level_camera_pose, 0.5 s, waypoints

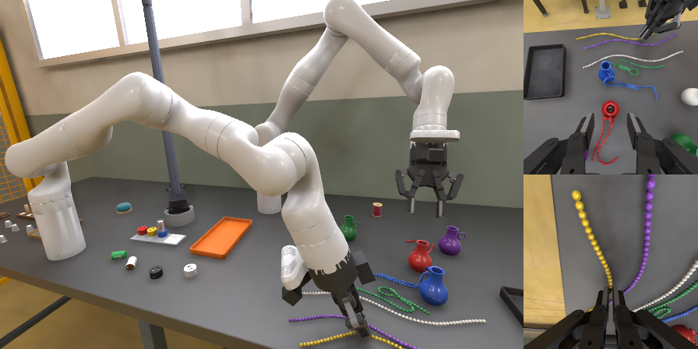R 149 366 336, 41 91 -3, 8 0 100, 4. L 368 246 529, -21 87 -45, -90 0 43, 46. Camera 397, -1 28 96, 100 5 0
R537591334541591497508500600004 L592562382479587455410500543046

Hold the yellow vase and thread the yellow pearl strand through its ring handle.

R534553333551584515499483598000 L588561385481590460410500543046
